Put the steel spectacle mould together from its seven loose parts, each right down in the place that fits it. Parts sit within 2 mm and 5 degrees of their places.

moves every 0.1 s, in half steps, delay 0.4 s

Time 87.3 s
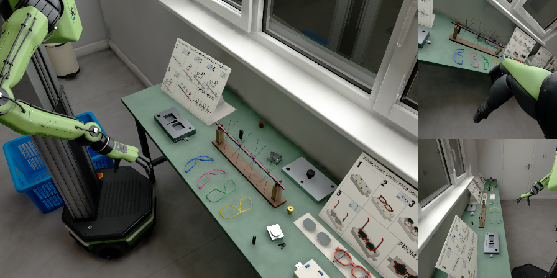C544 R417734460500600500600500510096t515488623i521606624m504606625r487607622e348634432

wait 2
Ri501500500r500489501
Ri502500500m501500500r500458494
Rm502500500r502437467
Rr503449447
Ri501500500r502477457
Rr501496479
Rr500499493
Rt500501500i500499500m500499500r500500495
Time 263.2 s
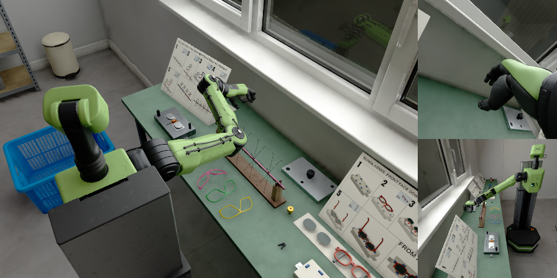C544 R528737554534593510589464528050t515515624i524579626m506579625r490540566e507714472

B478500493
B464500487
B453501482
B444501478
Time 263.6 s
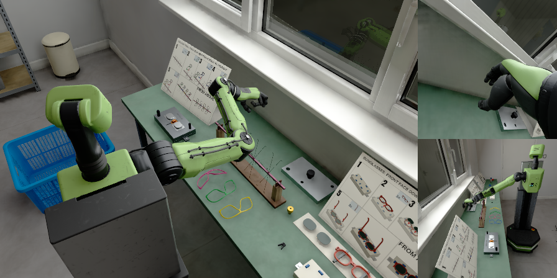C544 R537737548534594508591465523050t515515624i524579626m506579625r490540566e514714466

B437501476
R500500500 B433501475
B433502474
B436502475
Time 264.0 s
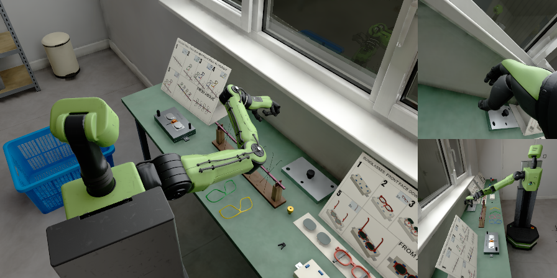C544 R551737529535593507591464519050t515515624i524579626m506579625r490540566e522714451

B442501478
R497500502 B450501483
R495500504 B460501485
B472501489
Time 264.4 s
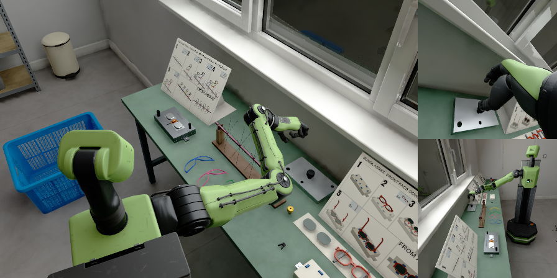C544 R573737494535593505593465512050t515515624i524579626m506579625r490540566e538714420

B486500496
hold
R496502505
hold
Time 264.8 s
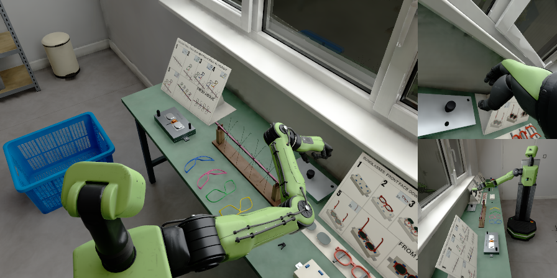C544 R587737469535594503593465508050t515515624i524579626m506579625r490540566e549714394

R500498497500500500500
hold
hold
hold
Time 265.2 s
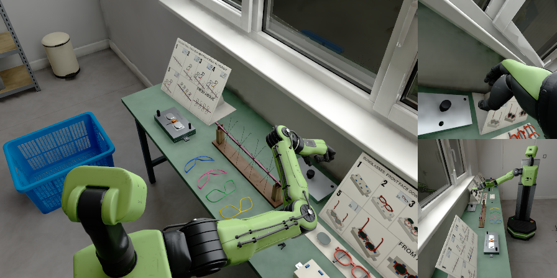C544 R588737468535594503593465508050t515515624i524579626m506579625r490540566e551714390

hold
hold
R500502500
R500512500e500512500
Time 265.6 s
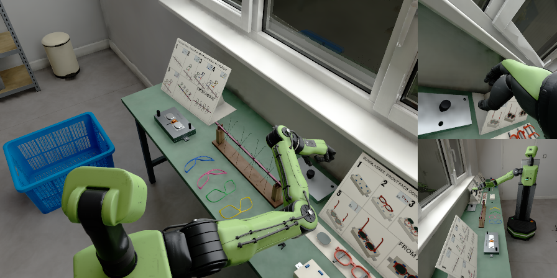C544 R588737467535594503593465508050t515515624i524579626m506579625r490540566e551714390

R500528500e500530500
R500544500e500544500
R500552500e499548498
R500554500e499548498
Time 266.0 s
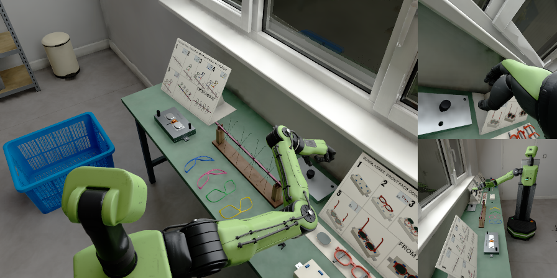C544 R588737467535594503593465508050t515515624i524579626m506579625r490540566e551714390

R497550500e499548498
R497544500e500546500
R500530500e501540502
R500514500
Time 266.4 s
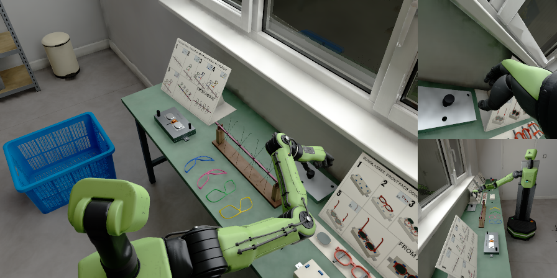C544 R588747467535594503593465508050t515515624i524579626m506579625r490540566e551722390

hold
hold
R500500500
hold
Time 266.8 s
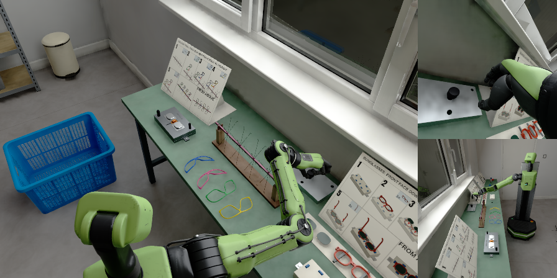C544 R588755467535594503593465508050t515515624i524579626m506579625r490540566e551731390

R501500502
R510500510501502507500
R522502521498504514500
R526508530499504521500
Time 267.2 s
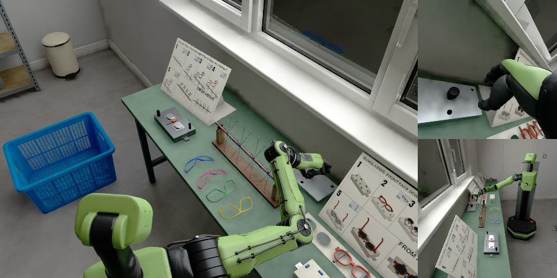C544 R588755467535594503593465508050t515515624i524579626m506579625r490540566e551732390

R523512536500504526500
R514512535498502527500
R506514533498498527500
R496516531498496524500
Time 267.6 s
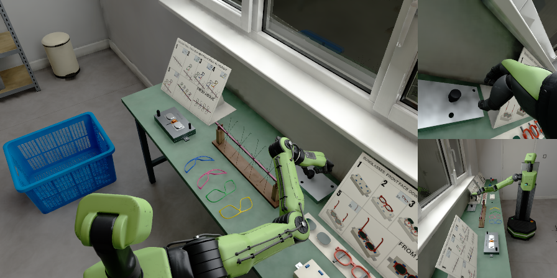C544 R591755470529596501596471506050t515515624i524579626m506579625r490540566e549732394

R492516526500496520500
R490516520501496514500
R494514515502498509500
R495510506501498504500
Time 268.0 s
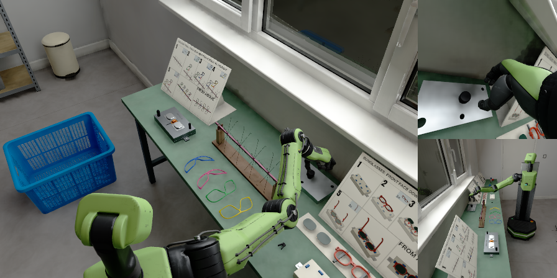C544 R592758477509600500599491506050t515515624i524579626m506579625r490540566e542728404

hold
hold
hold
hold
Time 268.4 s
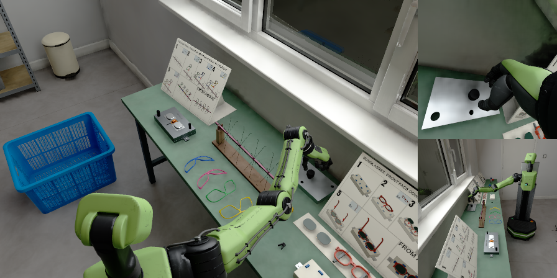C544 R591762481500600500600500508050t515515624i524579626m506579625r490540566e538724410

R499518508500494500500
R498540517500488500500
R498554517500488500500
R499554511502490499500t500504500i500496500m500496500
R499546506i500498500m500498500
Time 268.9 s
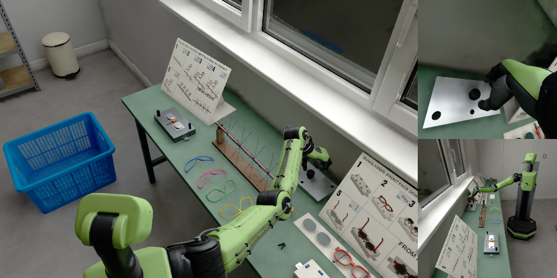C544 R590762481500600500600500509050t515515624i524579626m506579625r490540566e538724410

R498532501t500511499i499495499m500495499r500500498
R500516500500498500500t500502500i500498500m500498500r500500501
Rt500508499i500494499m500495499r500500499
Rt500497500i501500500m500500501r500500501
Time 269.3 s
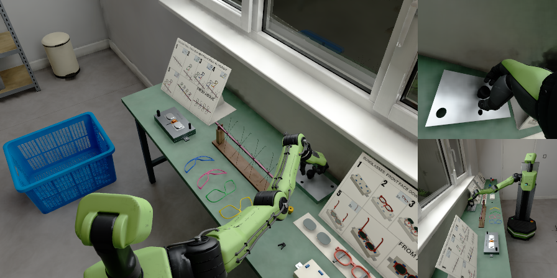C544 R590773484500600500599500517046t515516624i524577626m506578625r490540566e536726411

Rt500501500i500497500m500497500
Rt500502501i500497501m500496501
Rt500503500m500495500
Rt500504500i500495500m500495500
Rt500504500i500494500m500495500
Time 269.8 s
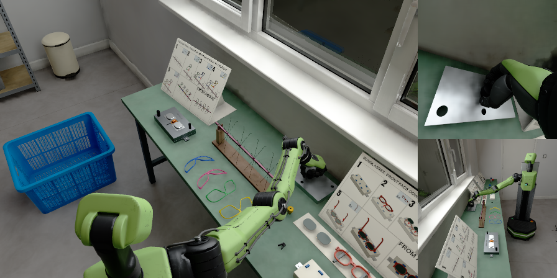C544 R590776484500600500598500518034t515524624i524572625m506573625r490540565e535727411

Rt500499500i500494500m500495500
Ri500495500m500495500
Rt500504499i500498499m500498499
Rt501513497i499495498m500495497r500500498
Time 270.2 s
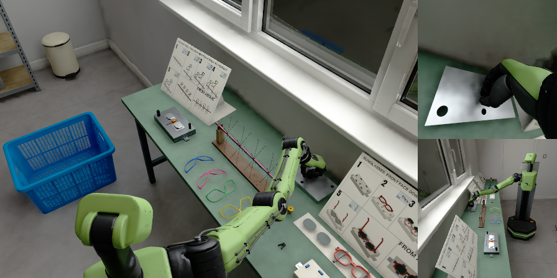C544 R590776484500600500598500518029t515525624i524569626m506569625r490540566e535727411

Rt501517496i499493498m500494497r500500497
Ri499493498
Rt501513497i499493498m499494498r500500497
Rt501513497r500500497
hold
